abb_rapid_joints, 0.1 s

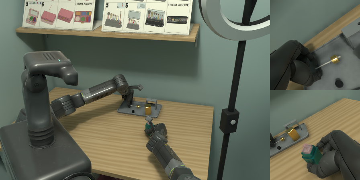R joints 73 10 -90 80 16 -27 129, 559 197 829, 0 87 -50, 100 0 0, 16, tips 15 26 124, 15 69 125, 7 45 63, -10 43 55, -22 42 51. L joints 60 48 -43 76 32 -80 55, 619 456 821, -1 1 -100, -77 -64 0, 7, tips 15 -31 124, 15 -63 125, 7 -43 72, -10 -41 65, -21 -39 59. Torso joints 219. Base. Camera -54 -581 1616, 49 72 -49, 81 -59 -5
T_ROB_R: MoveAbsJ [72.9,9.7,-90.0,79.9,15.9,-27.0,129.0], vmax, fine, tool0;
T_ROB_R: g_MoveTo 16.2;
T_ROB_R: Set_thumb [15.3,25.9,124.1];
T_ROB_R: Set_index [15.1,69.0,124.9];
T_ROB_R: Set_middle [6.5,45.2,62.9];
T_ROB_R: Set_ring [-9.8,42.7,55.5];
T_ROB_R: Set_little [-22.0,41.5,50.7];
T_ROB_L: MoveAbsJ [60.4,48.0,-42.8,75.5,31.7,-79.6,54.6], vmax, fine, tool0;
T_ROB_L: g_MoveTo 6.7;
T_ROB_L: Set_thumb [14.8,-31.3,124.0];
T_ROB_L: Set_index [15.3,-62.8,125.0];
T_ROB_L: Set_middle [6.6,-43.3,72.4];
T_ROB_L: Set_ring [-9.9,-40.9,64.5];
T_ROB_L: Set_little [-21.4,-39.2,59.0];
Set_torso [218.9];
Set_base [0.0,0.0,0.0];

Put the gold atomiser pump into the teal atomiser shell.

T_ROB_R: MoveAbsJ [72.9,9.6,-90.1,79.7,15.9,-26.9,128.9], vmax, fine, tool0;
T_ROB_R: g_MoveTo 0.6;
T_ROB_R: Set_thumb [15.6,46.2,118.1];
T_ROB_R: Set_index [18.0,48.1,118.8];
T_ROB_R: Set_middle [6.6,44.5,62.6];
T_ROB_R: Set_ring [-9.9,42.9,55.1];
T_ROB_R: Set_little [-21.7,41.5,50.7];
T_ROB_L: MoveAbsJ [60.6,47.9,-42.8,75.5,31.7,-79.7,54.6], vmax, fine, tool0;
T_ROB_L: g_MoveTo 8.0;
T_ROB_L: Set_thumb [14.8,-29.4,124.0];
T_ROB_L: Set_index [15.2,-64.2,125.3];
T_ROB_L: Set_middle [6.6,-43.3,74.0];
T_ROB_L: Set_ring [-9.9,-39.9,65.6];
T_ROB_L: Set_little [-21.1,-39.2,59.3];
Set_base [0.2,0.0,0.0];
